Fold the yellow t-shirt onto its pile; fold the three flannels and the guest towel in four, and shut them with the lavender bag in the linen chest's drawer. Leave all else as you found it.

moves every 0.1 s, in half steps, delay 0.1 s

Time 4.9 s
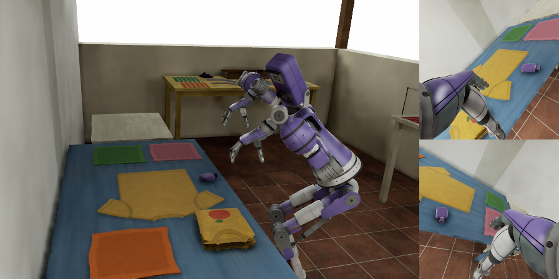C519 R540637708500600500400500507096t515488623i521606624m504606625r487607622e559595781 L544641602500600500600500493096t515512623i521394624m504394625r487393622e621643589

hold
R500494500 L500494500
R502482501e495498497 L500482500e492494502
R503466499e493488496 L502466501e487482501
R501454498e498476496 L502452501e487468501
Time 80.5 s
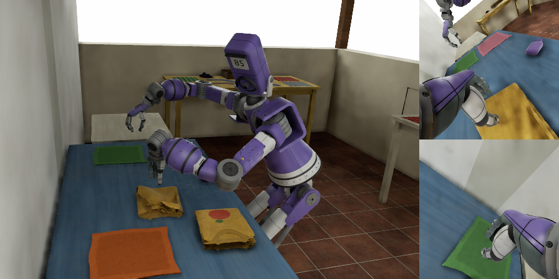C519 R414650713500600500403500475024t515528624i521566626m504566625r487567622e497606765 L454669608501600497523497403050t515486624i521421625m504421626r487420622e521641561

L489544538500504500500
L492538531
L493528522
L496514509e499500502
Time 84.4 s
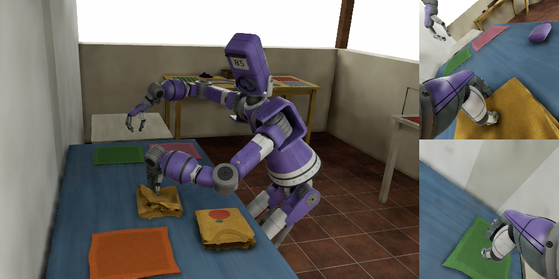C519 R414650713500600500403500475024t515528624i521566626m504566625r487567622e497606765 L451687616500600497520497402038t515479624i521427625m504426625r487427622e520648567

L501506496t501485497i500508499m500504499r500503500
L502506494t502474493i500514497m500508498r500503500
Lt502474492i500514497m500508498r500503500
L502506497t502482494i500511498m500508499r500504500
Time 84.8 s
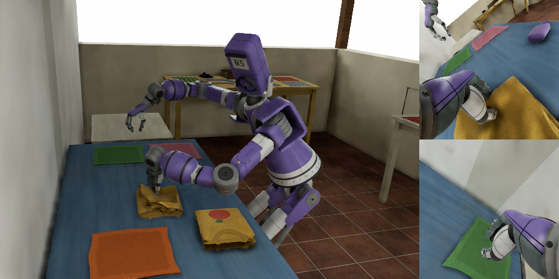C519 R414650713500600500403500475024t515528624i521566626m504566625r487567622e497606765 L452688615500600497520497402013t516462620i521437623m504432624r487431622e521649567

L501502496t501490497i499508498m500506499r500506500
L501502496t501492498i499509498m500506500r500506500
L501504496t501490497i499510497m501506499r500506500
L501506496t501490496i500511497
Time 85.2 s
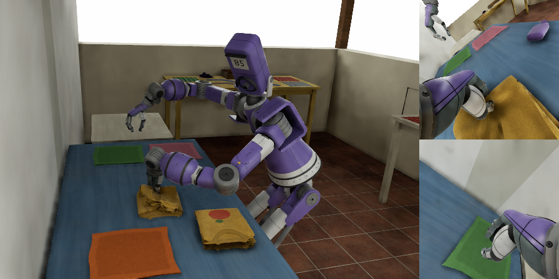C519 R414650713500600500403500475024t515528624i521566626m504566625r487567622e497606765 L452688615500600498520498402001t517456619i520440623m504438623r487437622e521649567

L501506496t501488496i500512497m500506499r500504500
L502508494t501488495i500512496
Lt501487495i500513496m500506499r500503500
L502508494t501486494i500514495m501507498r500504500
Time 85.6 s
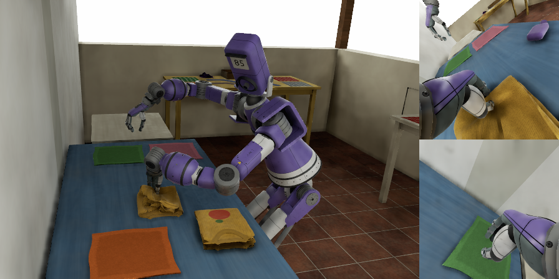C519 R414650713500600500403500475024t515528624i521566626m504566625r487567622e497606765 L452688614500600498520498402000t517455620i521441624m504440624r487441622e521649566

L502508494
L503510492t501485493i499514495m500507497
hold
L502508494i498515495m500507497
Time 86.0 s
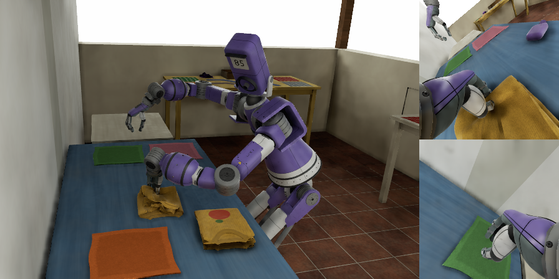C519 R414650713500600500403500475024t515528624i521566626m504566625r487567622e497606765 L452688613500600498520498402000t517456620i522441625m504441624r487444622e522649566

L502508494
Lt501484493m501507497r500501499
Li500515494r500502499
Lm501508497
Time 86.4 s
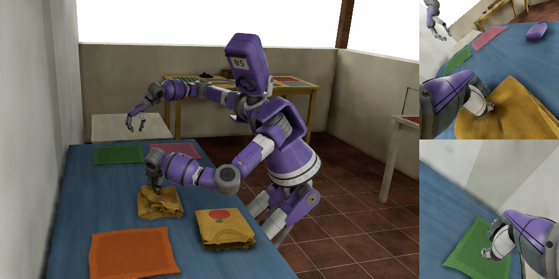C519 R414650713500600500403500475024t515528624i521566626m504566625r487567622e497606765 L452688613500600498520498402000t517456621i520441625m504441624r487445622e522649566

Li500516494
Lt501483492
hold
hold
Lr500501500
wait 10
L502494497
L503480495
L503462492500498500500m500508497
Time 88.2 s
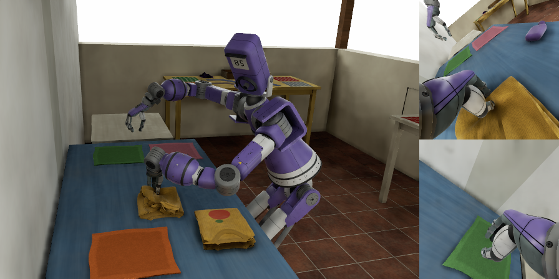C519 R414650713500600500403500475024t515528624i521566626m504566625r487567622e497606765 L452686612500600498520498402000t517456621i521441625m505441625r487446622e522648565

L502450489
L504440486502498501500
L504436483t501482492r500501500
L506438480i499516494
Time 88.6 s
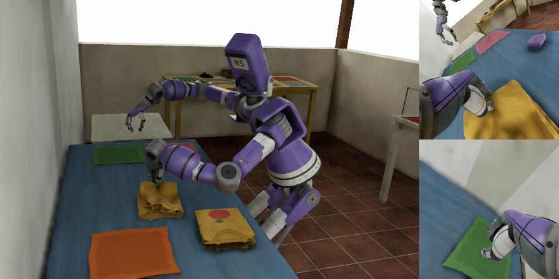C519 R414650713500600500403500475024t515528624i521566626m504566625r487567622e497606765 L453674610500600498522499402000t517456621i521441625m504442625r487446621e522644562

L504438479501498498500
L506438477501496498500m500509496
L508440474i498517493r500501500
L511440469500496500500t501481491
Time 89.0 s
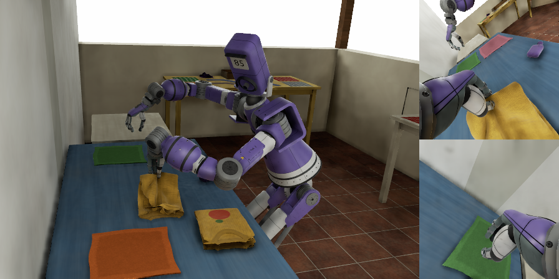C519 R414650713500600500403500475024t515528624i521566626m504566625r487567622e497606765 L454661605500600499523499403000t517456621i522441626m504442625r487447622e521638559

L512444467500494500500
L513444463500492500500
L513444463500492500500
L513446463500492500500e513468477
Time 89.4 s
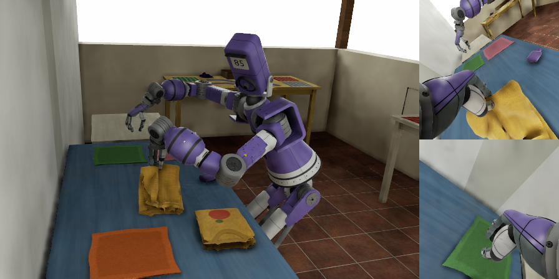C519 R414650713500600500403500475024t515528624i521566626m504566625r487567622e497606765 L457651598500600499528499404000t517456621i520441625m503442625r487448622e523634556

L513446463500492500500
L513446463501490498500
L513444466501488498500
L514444464500486500500
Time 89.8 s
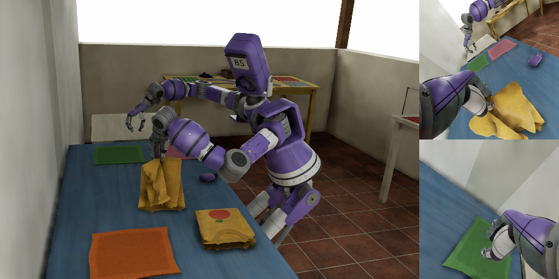C519 R414650713500600500403500475024t515528624i521566626m504566625r487567622e497606765 L459639590500600500534499406000t517456621i520441625m503442625r487448622e525628552

L513446466500484500500
L513450466500484500500
L512456472500484500500
L510464478498486499500
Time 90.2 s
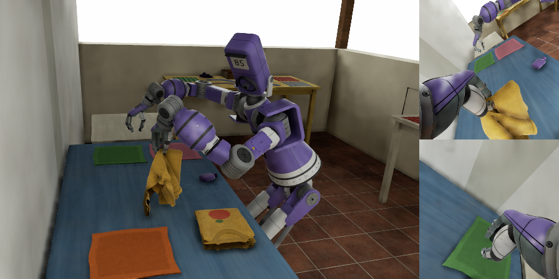C519 R414650713500600500403500475024t515528624i521566626m504566625r487567622e497606765 L462628583500600500545500411000t517456621i520441625m503442625r487448622e527623548

L508474484498490499500
hold
hold
L500500500
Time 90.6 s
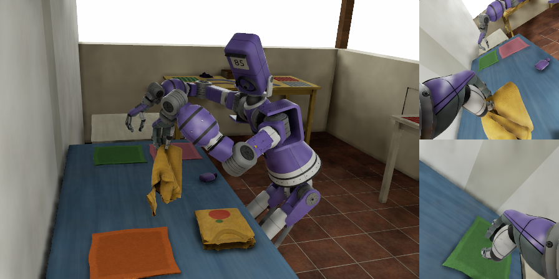C519 R414650713500600500403500475024t515528624i521566626m504566625r487567622e497606765 L463624580500600499550499413000t517456621i520441625m503442625r487448622e529620547

hold
hold
hold
hold
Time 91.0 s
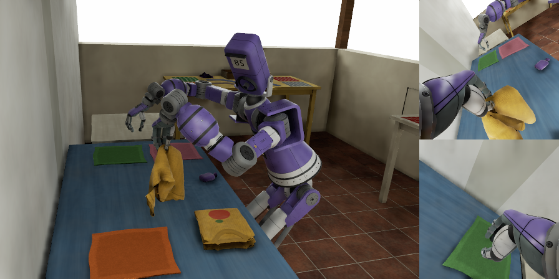C519 R414650713500600500403500475024t515528624i521566626m504566625r487567622e497606765 L463624580501600499550499413000t517456621i520441625m503442625r487448622e529620547

hold
hold
hold
hold
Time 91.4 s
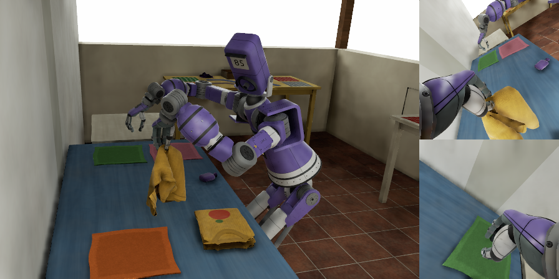C519 R414650713500600500403500475024t515528624i521566626m504566625r487567622e497606765 L463624580501600499550499413000t517456621i520441625m503442625r487448622e529620547

hold
hold
hold
hold
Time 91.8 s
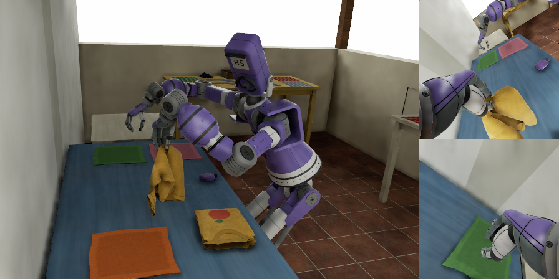C519 R414650713500600500403500475024t515528624i521566626m504566625r487567622e497606765 L463624580501600499550499413000t517456621i520441625m503442625r487448622e529620547

hold
hold
hold
hold
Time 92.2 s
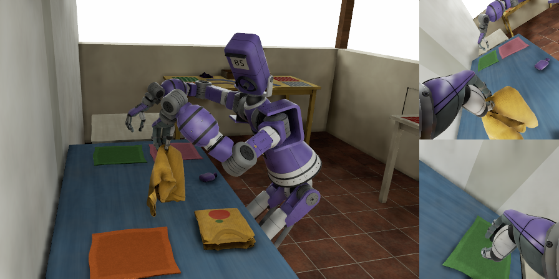C519 R414650713500600500403500475024t515528624i521566626m504566625r487567622e497606765 L463624580501600499550499413000t517456621i520441625m503442625r487448622e529620547

hold
hold
hold
hold
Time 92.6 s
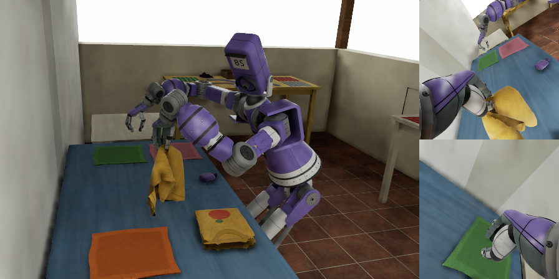C519 R414650713500600500403500475024t515528624i521566626m504566625r487567622e497606765 L463624580501600499550499413000t517456621i520441625m503442625r487448622e529620547

hold
hold
hold
hold
hold
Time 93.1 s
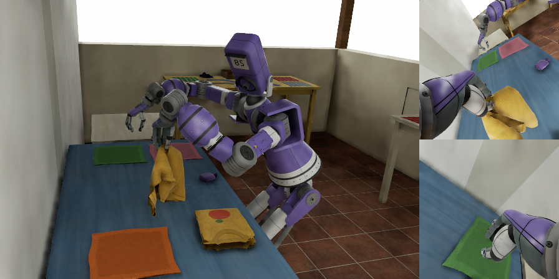C519 R414650713500600500403500475024t515528624i521566626m504566625r487567622e497606765 L463624580501600499550499413000t517456621i520441625m503442625r487448622e529620547

hold
hold
hold
hold
hold
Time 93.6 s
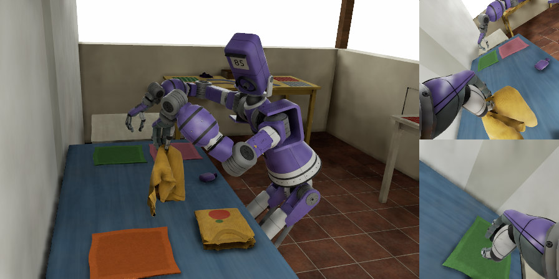C519 R414650713500600500403500475024t515528624i521566626m504566625r487567622e497606765 L463624580501600499550499413000t517456621i520441625m503442625r487448622e529620547

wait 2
L499500502502494501500
L501500503502488501500
L501500506500482500500
L502498508500478500500
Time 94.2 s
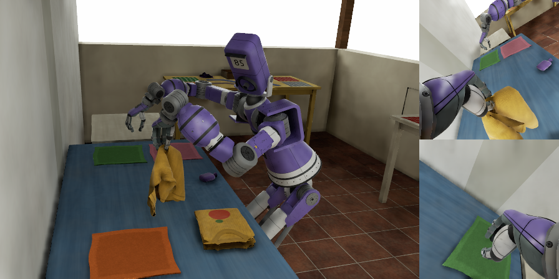C519 R414650713500600500403500475024t515528624i521566626m504566625r487567622e497606765 L463624580500600500553500415000t517456621i520441625m503442625r487448622e530620546

L501500510500474500500
L501500510500470500500
L501500510500468500500
L501500510500470500500
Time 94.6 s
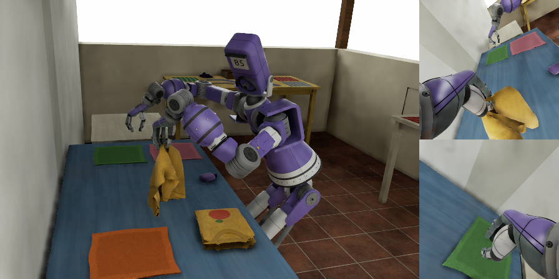C519 R414650713500600500403500475024t515528624i521566626m504566625r487567622e497606765 L464624583500600499571499429000t517456621i520441625m503442625r487448622e533621545

L501500510500470500500
L502500511500470500500
L502498511502468501500
L502498511502468501500
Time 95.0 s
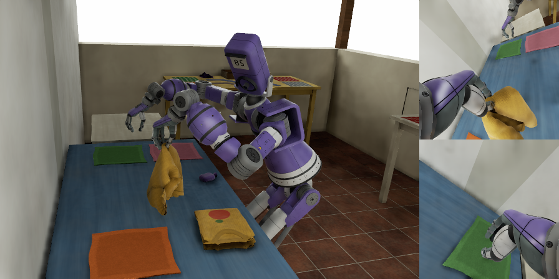C519 R414650713500600500403500475024t515528624i521566626m504566625r487567622e497606765 L464624585501600499583499444000t517456621i520441625m503442625r487448622e534621544

L501500510500470500500
L501500510500470500500e501490498
L501500513500470500500
L502498511500468500500
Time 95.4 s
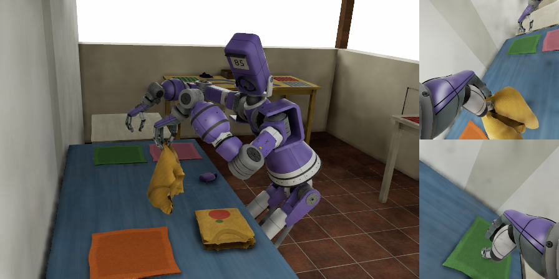C519 R414650713500600500403500475024t515528624i521566626m504566625r487567622e497606765 L464624587500600500595500467000t516456621i520441625m503442625r487448622e534620543

L502500511500470500500
L501500510500470500500
L499500512500468500500
L501500513500468500500
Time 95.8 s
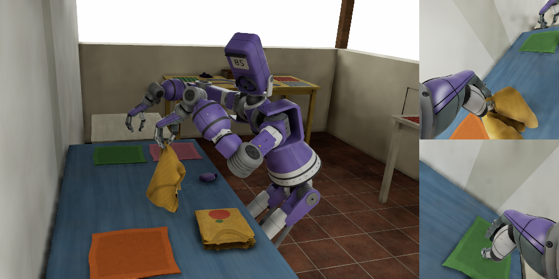C519 R414650713500600500403500475024t515528624i521566626m504566625r487567622e497606765 L464624589500600500599500490000t516456621i520441625m503442625r487448622e532619545

L502498511500470500500
L501498510500470500500e487482506
L501500510500472500500e492472502
L502500508500474500500e496468499
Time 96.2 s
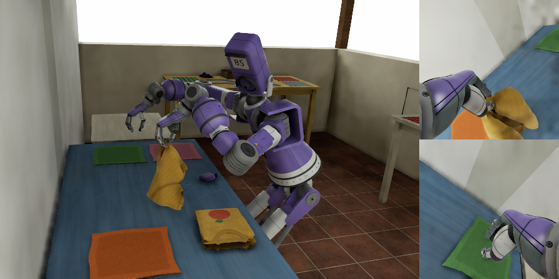C519 R414650713500600500403500475024t515528624i521566626m504566625r487567622e497606765 L464624592500600501599500512000t516456621i520441625m503442625r487448622e529615546

L501500506500480500500
L499498504500486500500e497480501
L501500503
L502498501500498500500
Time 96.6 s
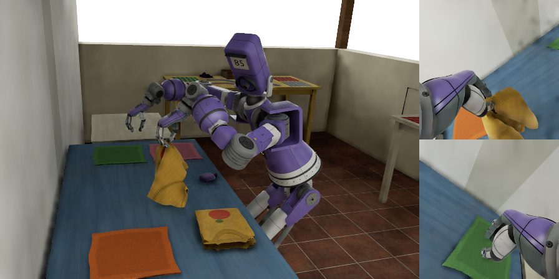C519 R414650713500600500403500475024t515528624i521566626m504566625r487567622e497606765 L465623593500600501597500525000t516456621i520441625m503442625r487448622e529611546

hold
L500500500
hold
hold
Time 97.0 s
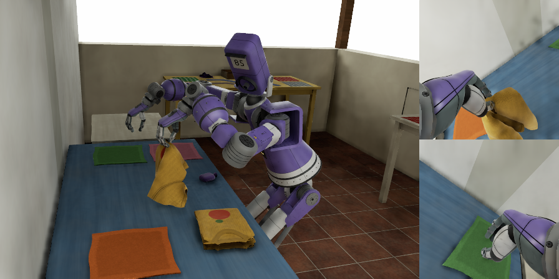C519 R414650713500600500403500475024t515528624i521566626m504566625r487567622e497606765 L465624593500600501597500525000t516456621i520441625m503442625r487448622e529611546

hold
hold
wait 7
L500500500500494500500
L502500501500488500500e496488502
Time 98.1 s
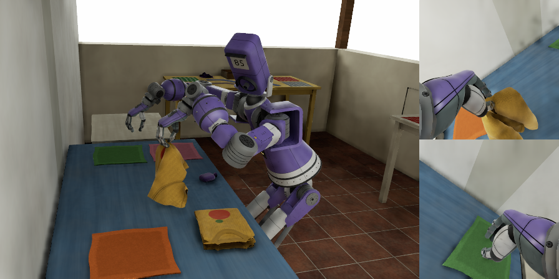C519 R414650713500600500403500475024t515528624i521566626m504566625r487567622e497606765 L465624593500600501597500526000t516456621i520441625m503442625r487448622e529611546

L501500503500482500500e496478502
L501500503500478500500e495472504
L502500504499472502500e494464506
L503502502500470500500e493464507
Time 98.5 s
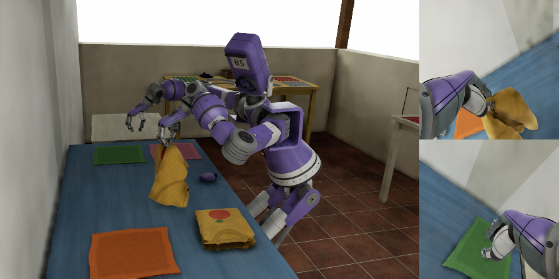C519 R414650713500600500403500475024t515528624i521566626m504566625r487567622e497606765 L465624593500600501592500539000t516456621i520441625m503442625r487448622e528606547

L503502502500470500500e488470511
Re502496501 L503502502500468500500e489468509
Re500494500 L502502504500468500500e488466514
L503498502500470500500e490462515
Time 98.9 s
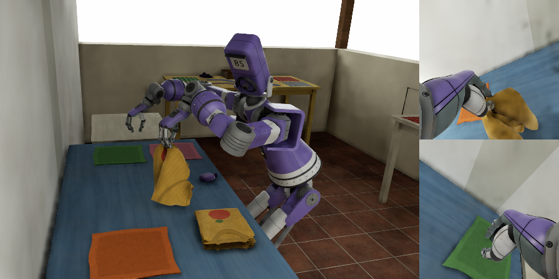C519 R414650713500600500403500475024t515528624i521566626m504566625r487567622e497605765 L466624594499600500581500559000t516456621i520441625m503442625r487448622e526599549

L503502502498470499500e486468517
L503500502498468499500e485468519
L502500504500468500500e489466517
L502504504500468500500e488470518
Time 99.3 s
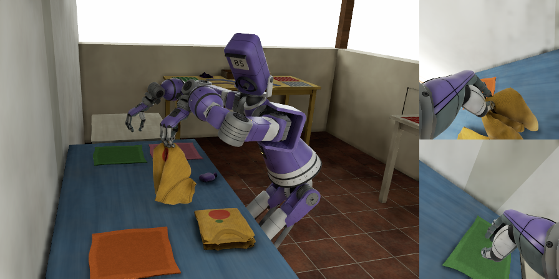C519 R414649713500600500403500475024t515528624i521566626m504566625r487567622e497605765 L466624594500600500568500574000t516456621i520441625m503442625r487448622e524594552

L502502504500470500500e488474518
L503500502500470500500e491466521
L503500502500470500500e492462523
L503500502500468500500e492464523
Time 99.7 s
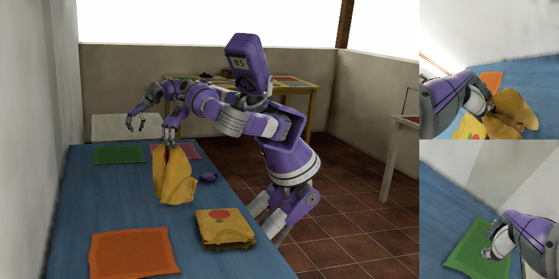C519 R414650713500600500403500475024t515528624i521566626m504566625r487567622e497605765 L467625595500600500546500589000t516456621i520441625m503442625r487448622e521585557

L503502502500468500500e492468523
L503502502500470500500e492472523
L502500504500470500500e492474523
L502500504500470500500e491470528
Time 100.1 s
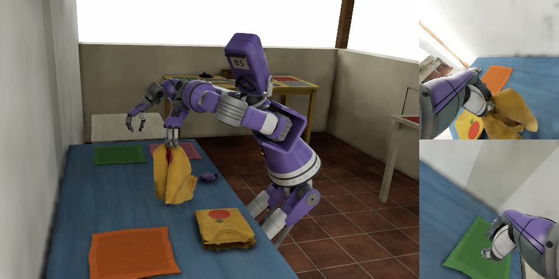C519 R414650713500600500403500475024t515528624i521566626m504566625r487567622e497605765 L468625596499600500525500597000t516456621i520441625m503442625r487448622e519579562

L502502504498470499500e491472528
L503502502500468500500e492480523
L503502502500468500500e492482523
L503502502500470500500e493482522
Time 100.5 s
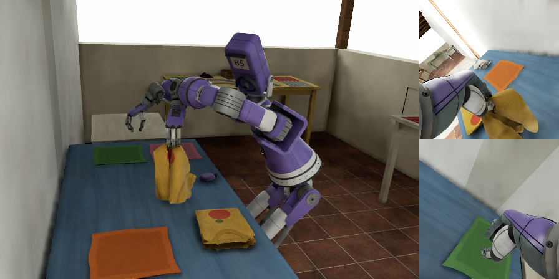C519 R414650713500600500403500475024t515528624i521566626m504566625r487567622e497605765 L468626596499600500502500600000t516456621i520441625m503442625r487448622e518574567

L502500504500472500500e494480523
L503502502501474498500e497478522
L502502501501480498500
L500500500500486500500e500486514
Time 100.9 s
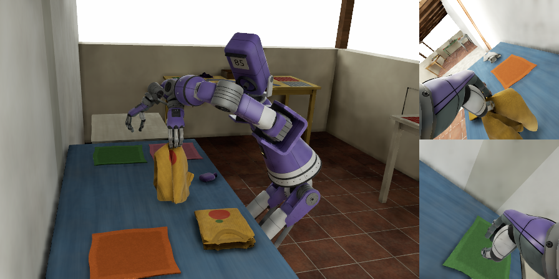C519 R414650713500600500403500475024t515528624i521566626m504566625r487567622e497605765 L469626597500600500484500599000t516456621i520441625m503442625r487448622e517571570

L500500500
hold
hold
L500500500
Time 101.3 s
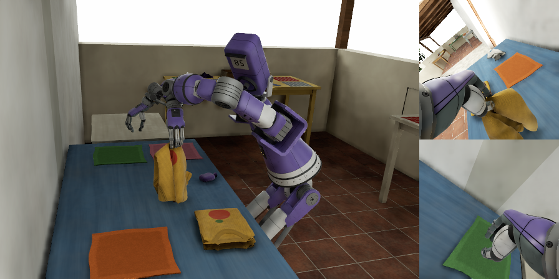C519 R414650713500600500403500475024t515528624i521566626m504566625r487567622e497605765 L469626597500600500478500598000t516456621i520441625m503442625r487448622e517569572

hold
hold
hold
hold
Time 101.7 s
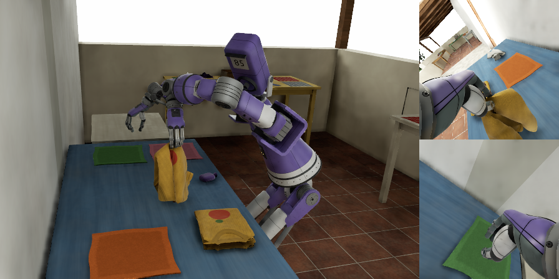C519 R414650713500600500403500475024t515528624i521566626m504566625r487567622e497605765 L469626597500600500478500598000t516456621i520441625m503442625r487448622e517569572

hold
hold
hold
hold
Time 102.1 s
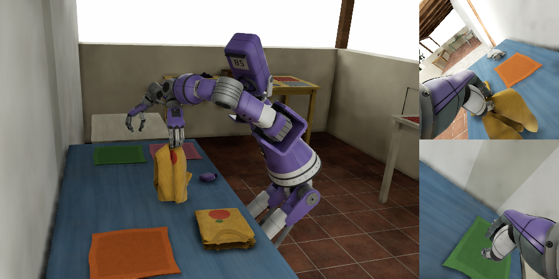C519 R414650713500600500403500475024t515528624i521566626m504566625r487567622e497605765 L469626597500600500478500598000t516456621i520441625m503442625r487448622e517569572

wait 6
L497508505e497496508
L494518513e492496516
L490528522e486496524
L487536527e480504527
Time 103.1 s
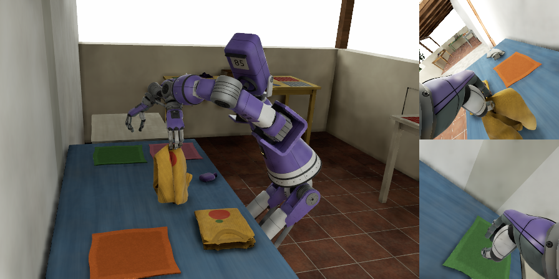C519 R414650713500600500403500475024t515528624i521566626m504566625r487567622e497605765 L468630599500600500478500598000t516456621i520441625m503442625r487448622e515568575

L483542532e473514530
L483546537
L481548540502500501500
L481548540
